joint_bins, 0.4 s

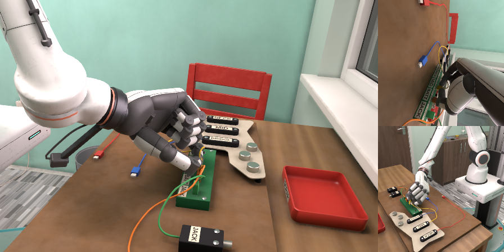R joints 22 17 134 -63 -64 -16, 611 -9 812, 82 -1 -57, 3 100 2, 0, tips 21 53 153, 26 81 157, 9 65 87, -15 62 78, -32 60 71. Torso joints 396. Base. Camera 645 -515 1106, -12 91 -40, 99 15 6

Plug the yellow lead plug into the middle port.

128 126 127 126 128 131 0 127 121 131 127 135 132 128 127 130 128 127 129 128 128 129 128 128 128 128
